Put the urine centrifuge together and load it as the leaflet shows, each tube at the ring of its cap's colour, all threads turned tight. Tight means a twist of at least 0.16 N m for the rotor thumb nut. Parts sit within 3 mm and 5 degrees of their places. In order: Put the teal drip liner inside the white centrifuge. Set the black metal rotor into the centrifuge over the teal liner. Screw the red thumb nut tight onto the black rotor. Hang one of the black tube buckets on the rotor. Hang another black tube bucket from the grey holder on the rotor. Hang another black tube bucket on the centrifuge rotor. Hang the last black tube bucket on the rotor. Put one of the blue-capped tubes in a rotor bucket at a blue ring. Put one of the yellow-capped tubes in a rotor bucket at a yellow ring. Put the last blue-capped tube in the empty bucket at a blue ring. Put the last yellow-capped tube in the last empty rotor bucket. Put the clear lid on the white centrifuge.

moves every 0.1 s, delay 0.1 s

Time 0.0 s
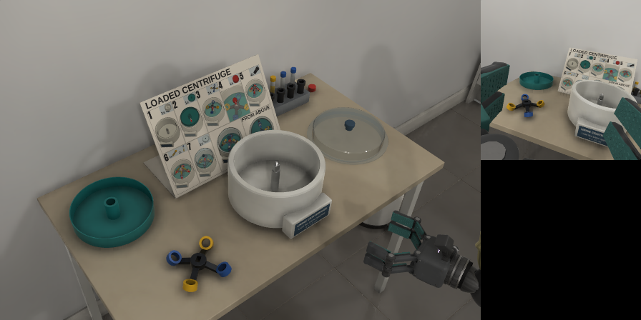C543 R571711418420507560560516578112e635616459

hold
Re497505506
Re492512516
Re488518522
R500500500e488520522
Re491515515
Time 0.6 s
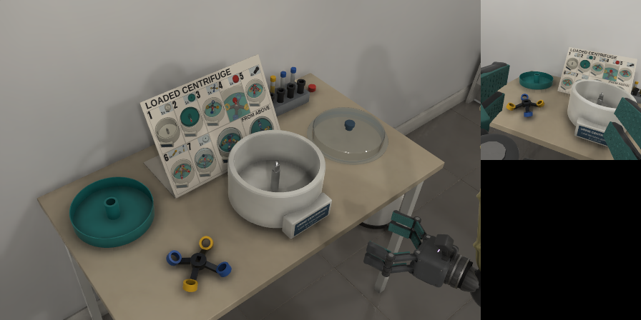C543 R571711418421507560561516578112e632620465

hold
hold
hold
B500500501
B503500509
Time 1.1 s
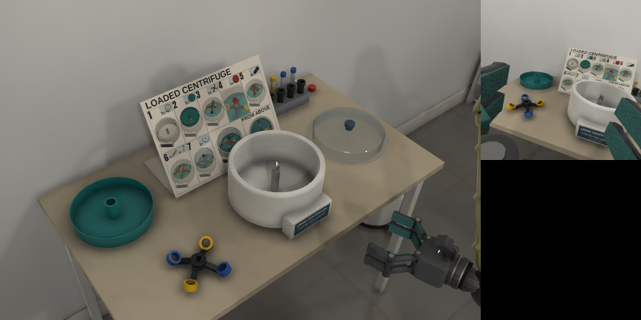C543 R571711418421507560561516578112e630624469

B508500522
B512500537
R498501500 B516501550
B520501560
R499500498 B523501567
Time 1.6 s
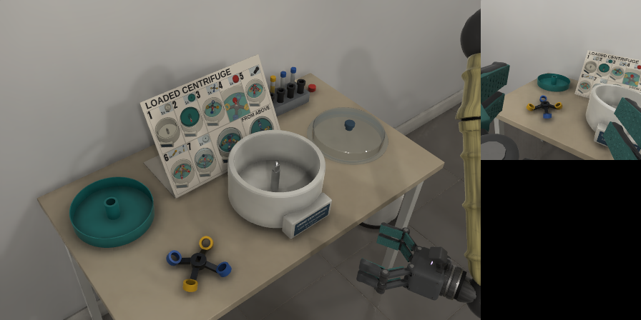C543 R563711406413507550550516585112e617624465

B524502572
B525502573
B524502569
B522501564
B519501556
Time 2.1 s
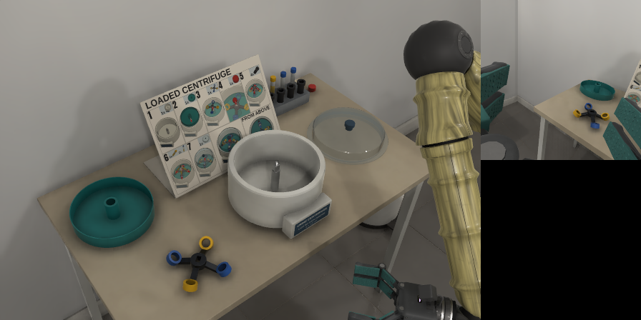C543 R550711380403507525526516595112e587624451

B515501546
B511501532
R501499501 B506500517
R501499503
R501499502
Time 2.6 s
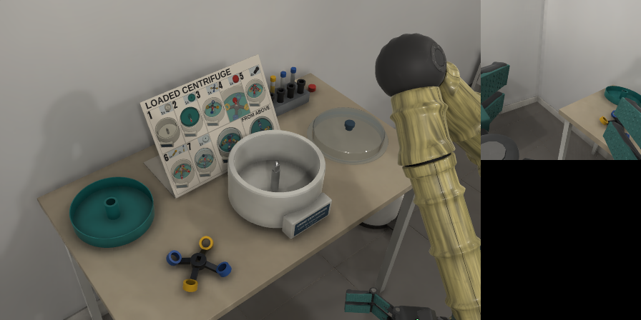C543 R546711366401507513514516598112e572624439

hold
hold
hold
hold
R491503509500500498500
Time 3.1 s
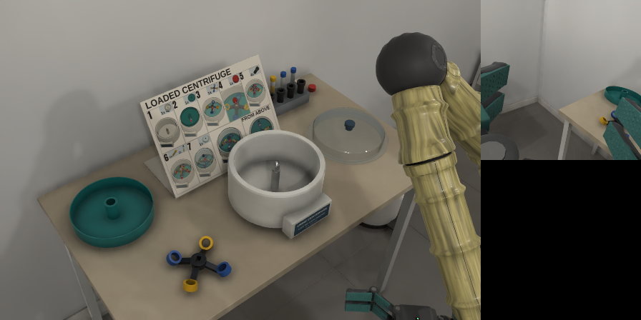C543 R546711367401507513514516598112e572624440

R480507519500500496500
R471510529500500494500
R466512533500500493500e497503548
R464513535500499492500e500504551
R463513536500499492500e501506553
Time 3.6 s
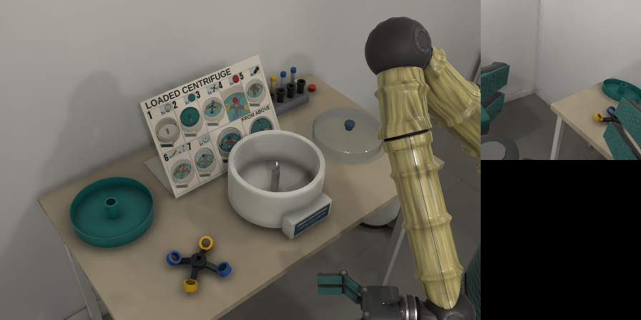C543 R533715380402516513515514598112e571626456

R463513536500500492500e502509552
R463513536500500492460e504510550
R463513536500499492460e506510549
R463513536500499492460e507510546
R463513536500500492463e507512543
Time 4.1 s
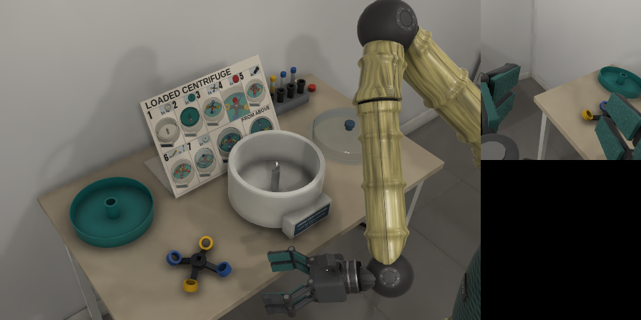C543 R513723400405530512516512598086e572630483

R463513535500500493500e507512540
R463513535500500493500e508512536
R463513536500499492500e509511534
R463512536500499492500
R463512535500500492500
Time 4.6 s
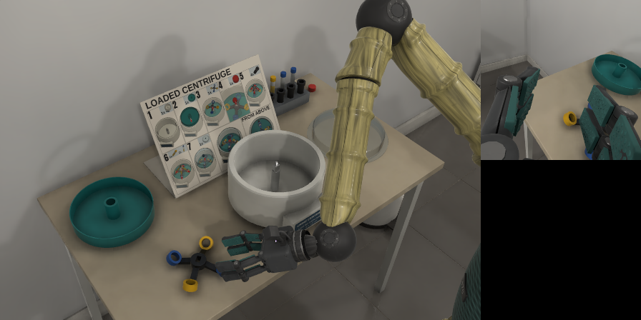C543 R492730420410543511517510598060e576637504

R464513535500500492500
R463513535500499492500
R463513536500500493500
R463512535500500493500e502507510
R463512535500500492500e500505506
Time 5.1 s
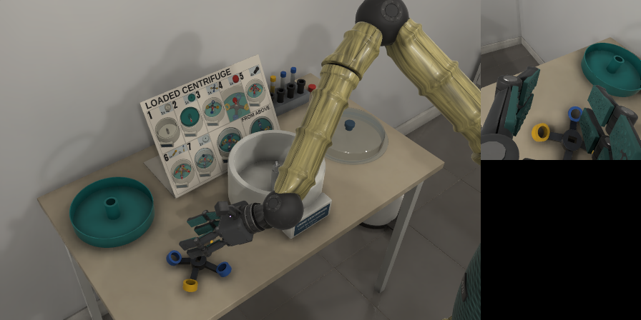C543 R472737440417555511518507598060e579643515

R463512535500500492500e498506504
R464513535500500493500e496507502
R463513535500499493500
R463512535500499493500
R463512535500500493500
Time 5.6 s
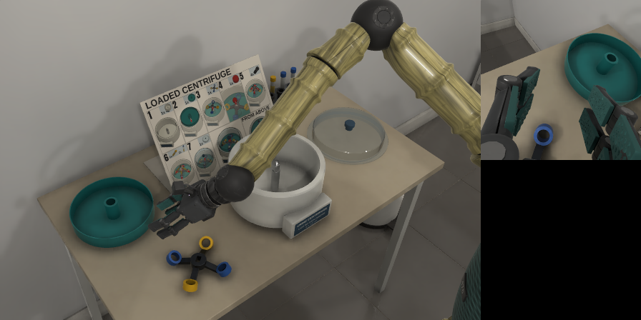C543 R452744459426567510518505598060e577647517

R463513535500500493500
R463513535500500492500
R463512535501500492500
R464512534501500493500
R469511529500500494500
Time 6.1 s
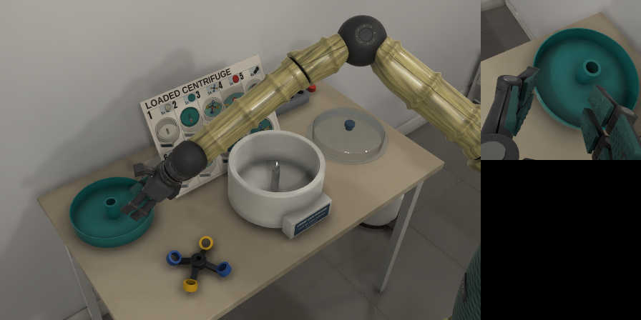C543 R432751479437577510518502598060e570656515

R475509524500500495500
R478507521500500496500
R479507519500500497500
R480508518501500497500
R481507517501500497500
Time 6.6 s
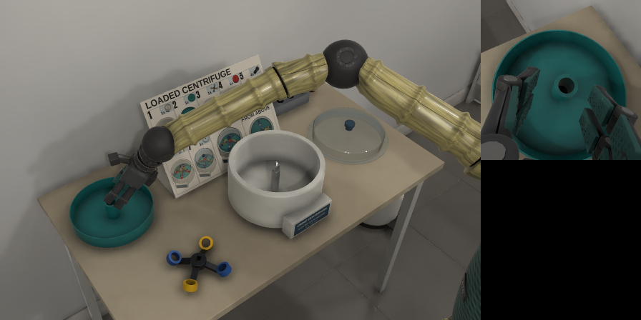C543 R418756492444582509518501598060e562672515

R488503510500500498500
hold
hold
hold
R500501500
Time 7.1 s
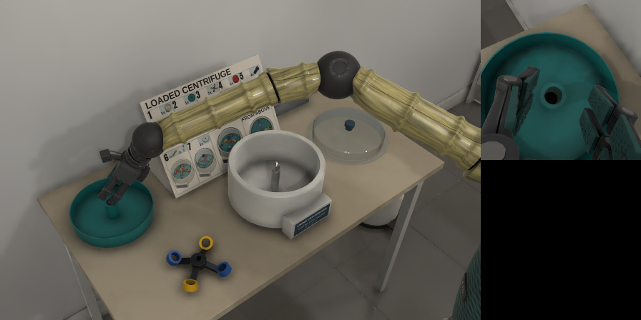C543 R415758496446584509518500598060e559679513

hold
R500500500
hold
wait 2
R497513499
R495526497
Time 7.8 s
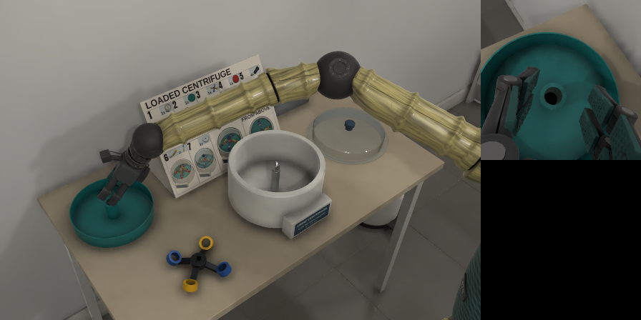C543 R414758496446584510518500598060e559679513

R494533496500500499500
R495529497
R496524498
R496518500
R497510501
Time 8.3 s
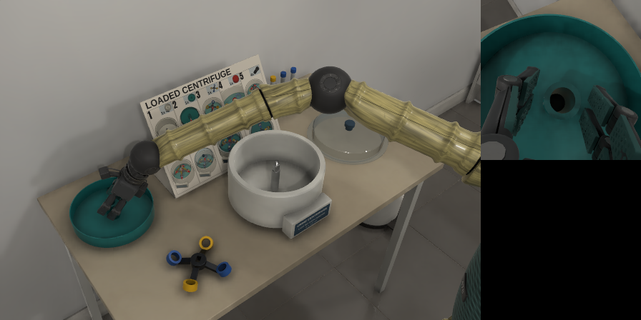C543 R412773495447584510518500598060e554688510

R499503500
hold
R500499499501500500460
R500500500501500500460
R500500500500500500460
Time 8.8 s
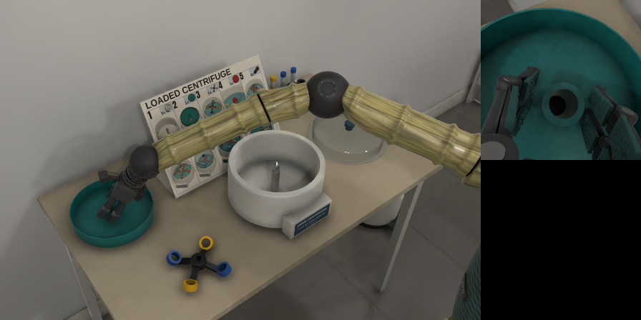C543 R411775495447584510518500598058e554690509

R501499500500500500461
hold
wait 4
R500498499
hold
hold
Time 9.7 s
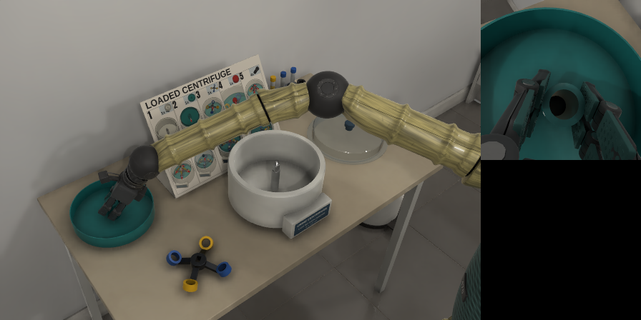C543 R411775495447584510518499598036e554690509

hold
R501486500500501500500
R502471500
R505457500500502500500
R509451499500502500500
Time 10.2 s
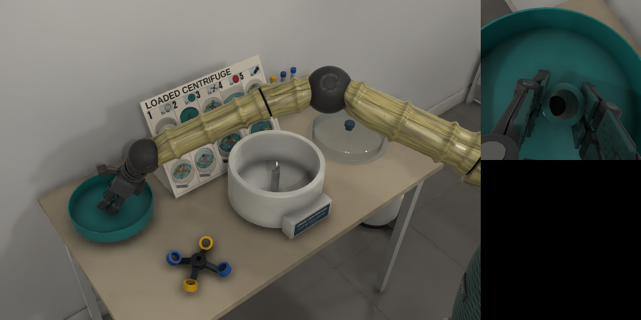C543 R411767495447584511519499598036e555687510

R516450500500503500500
R524453501500503500500
R533459501500503500500
R540466501500503499500
R546475501500503499500
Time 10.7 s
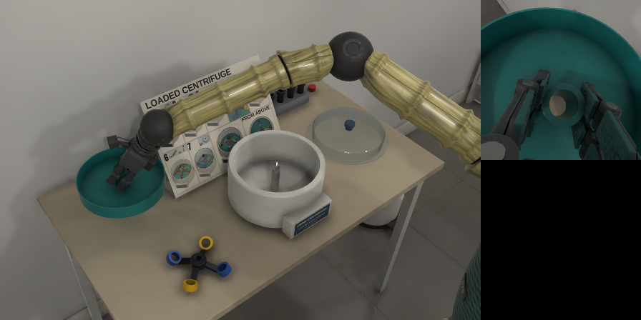C543 R424743495447584514525499597036e565667516

R549482501500503499500e534464519
R551488502499503499500e535467518
R552492501499503499500e536472519
R553495502500503499500
R553496503
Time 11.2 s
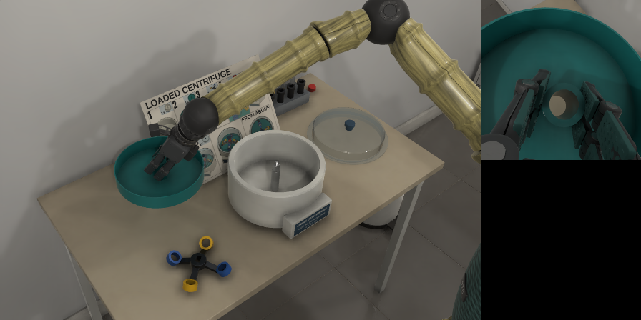C543 R451736495448584516530500595036e584648526

R553496504500502499500
R553497505500503499500
R553496506500503499500
R553496508500503499500
R552496510
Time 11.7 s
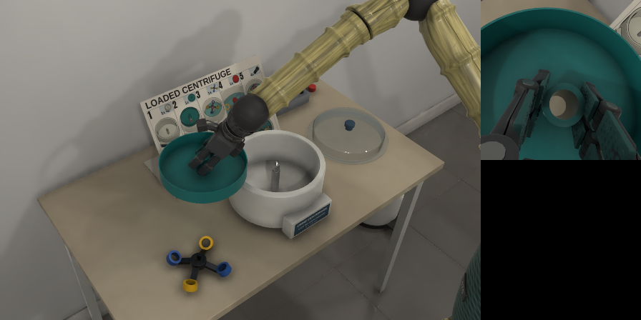C543 R479733498448584519534500594036e604638536

R551496513500502499500
R551496515500503499500
R550495517500503499500
R549496519500503499500
R548498521500503499500
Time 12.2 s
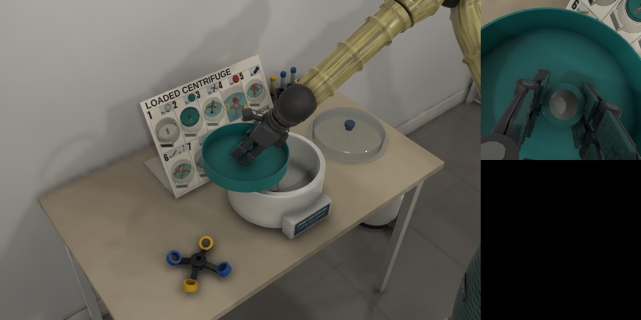C543 R507731505449584521538500592036e628635547

R545504519500503499500
R539509516500503499500
R526513511
R514514506500502499500
R505510502
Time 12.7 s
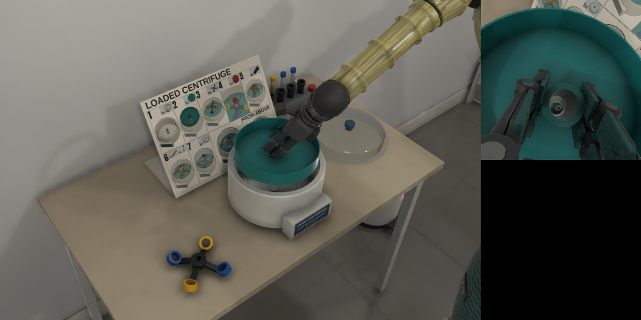C543 R526735513451584523542500591036e649641557

hold
hold
hold
R499507502
R498515504
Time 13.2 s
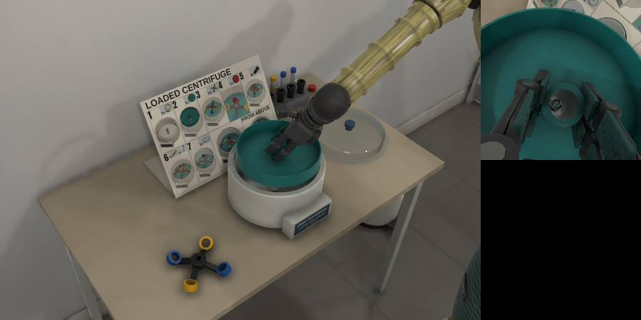C543 R527737514451584523543500590036e649642557

R499522503501500501500
R500525501
R500528499
R500530499
R501533500
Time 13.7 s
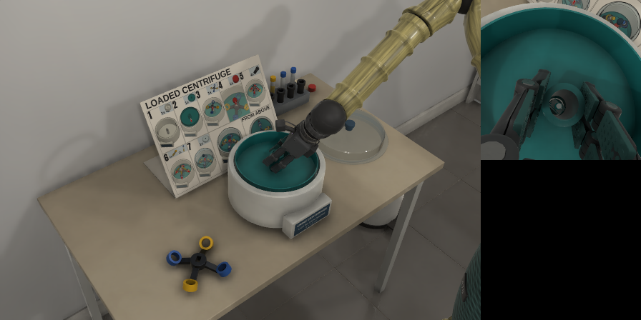C543 R526751515451584524543499590037e644646559

R501535500
R500529499
R499521500
R500515500
R500512500
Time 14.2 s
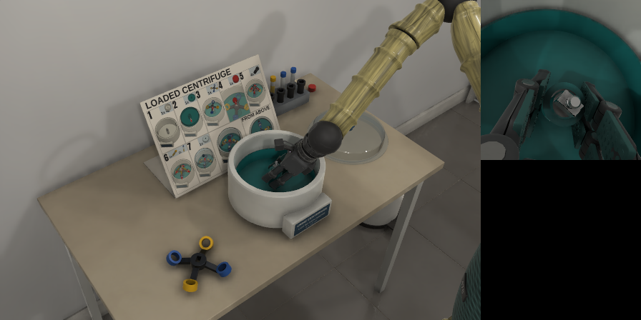C543 R526766515451584524543499590036e636653561

R500506499
hold
hold
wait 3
R500500500500499499522
hold
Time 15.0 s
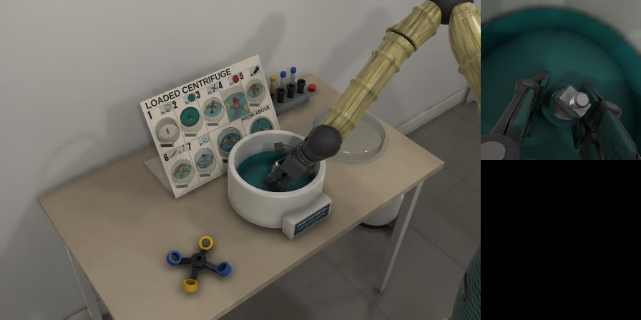C543 R526768515451584524543499590036e634654562

R500500499500500500500
R500500499
hold
hold
R500486500
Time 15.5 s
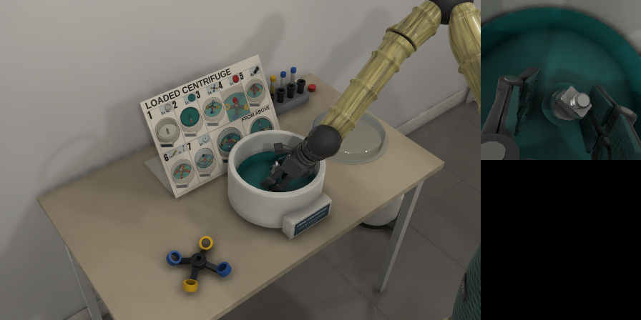C543 R526769515451584524542499591058e634654561

R500471500e516490499
R499458497500496501500e524487499
R497452494500491502500
R494449490500488503500
R490451484500487503496
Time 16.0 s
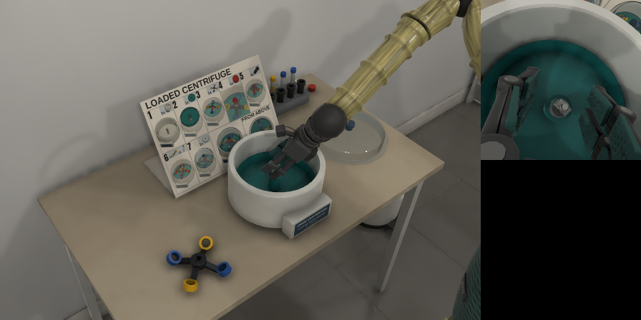C543 R525750513447583519534500594058e644649561

R484457476500486503500
R479464468500485503500
R475473462499485503500
R472482458499486503500
R470492457500487503500
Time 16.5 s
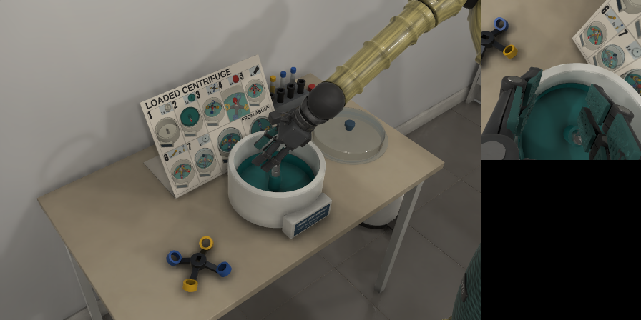C543 R515730498440580503508502600054e645641556

R470499455500488503500
R470505455499488503500
R470510456499488503500
R469516459499488504500
R470522461499488504500
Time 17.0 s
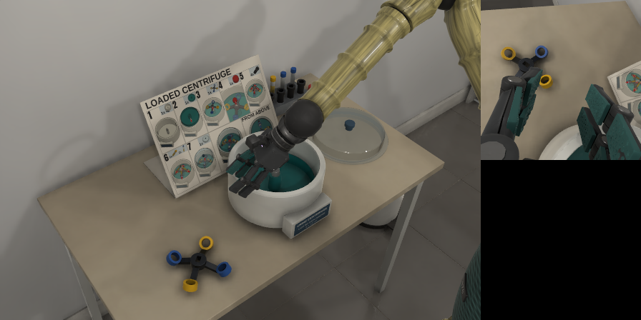C543 R498731474437577490486502599054e624636546

R472529465499487503500
R473534468499487503500
R475539473499487503500
R477542477499487503500
R481542482499489503500
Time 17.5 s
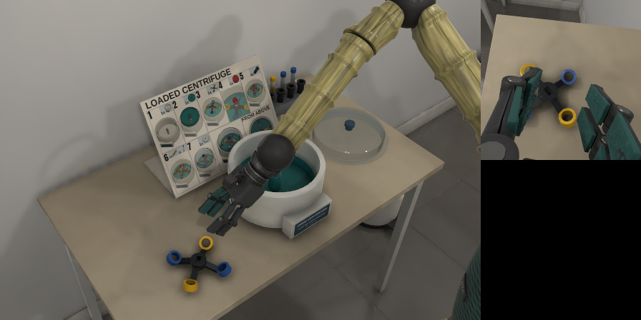C543 R483748457437573474463501593054e601644539

R484539487500491503500
R489530491500493502500
R493521495499495502500
R498511498
hold
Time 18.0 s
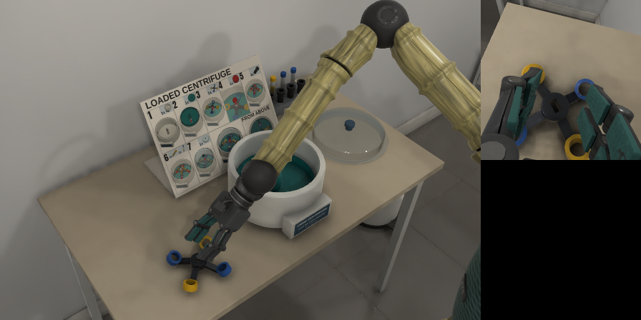C543 R476764452438570465450500587055e588658537

R500500500
hold
hold
hold
R500501500
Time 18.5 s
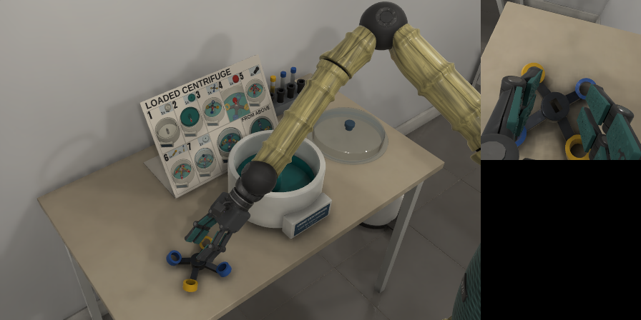C543 R476764452438570465450500587054e588659538

R500501500
hold
hold
hold
R496510497501500499500
R492519495
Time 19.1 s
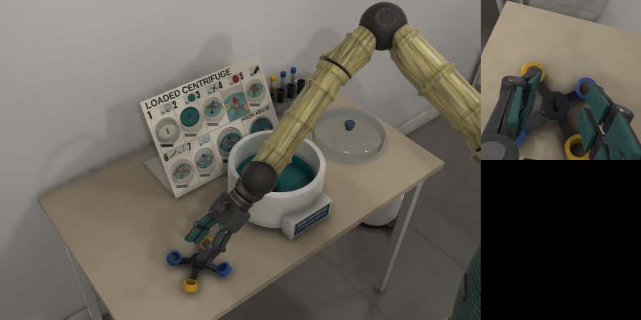C543 R476765452438570465450500587054e588660538

R492522494
R494518496
R497510498
hold
hold
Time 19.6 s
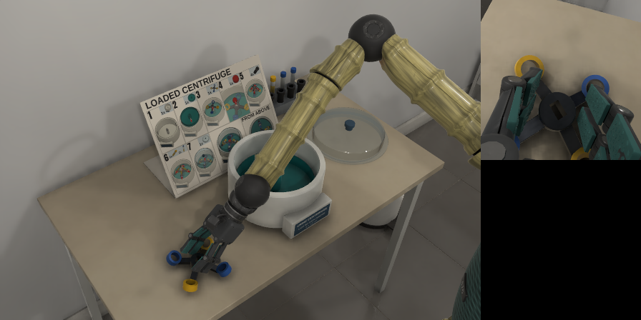C543 R473774450439571465450500587055e582667537

R500499500500500500460
R500500500500500500460
R500500499500500500460
R500500499501500500460
hold
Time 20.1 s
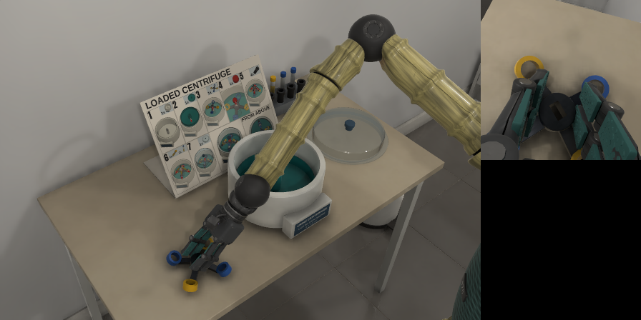C543 R473773450439571465450500587040e582667537

R500500500500500500500
hold
hold
hold
hold
R500487500500501500500
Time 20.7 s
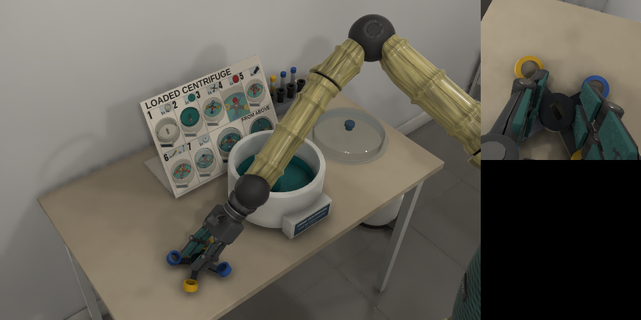C543 R473773450439571465450500587040e582667537

R501473501500503500500
R503459503500505500500
R506452506501508500500
R510452513500510500500
R515455519500510500500
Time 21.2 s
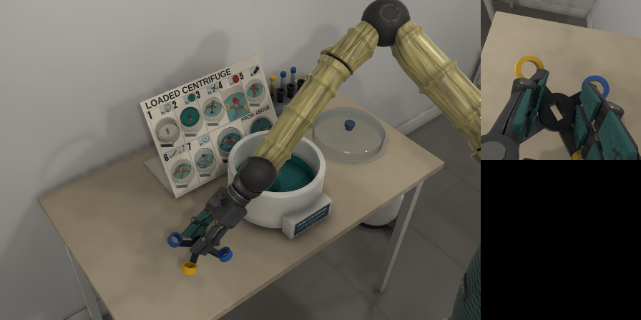C543 R474755452436571472459499591040e588656536

R519460526500510500500
R523466530500511500500
R527473534500511500500
R529478538500510500500
R531484539500509500500e544500526
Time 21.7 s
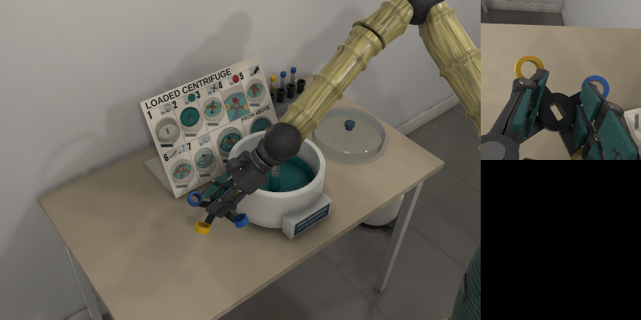C543 R487737468431571484477499597040e608645544

R532488540500509500500e544505526
R532492541500509500500
R532494541500509499500
R532496541501509499500
R532497541501508500500
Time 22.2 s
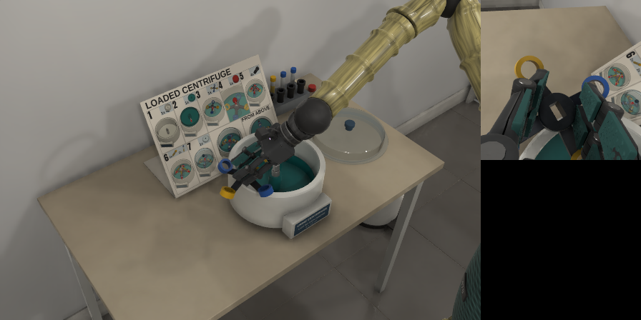C543 R504732489430571495494500600040e632647557

R532499541500509500500
R532501541500509500500
R530504537500509499500
R525507531500508499500
R517510521501507500500
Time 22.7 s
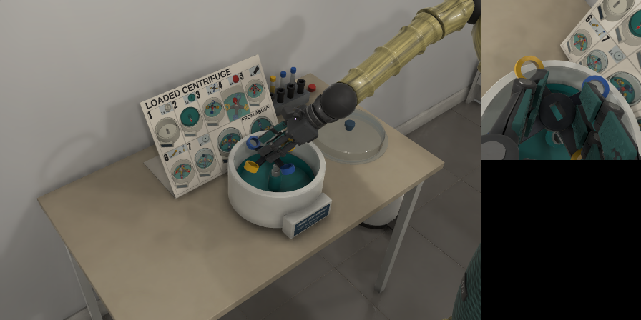C543 R521732510430571506509500600040e657658568

R509512512501505500500
R504508505
hold
hold
hold
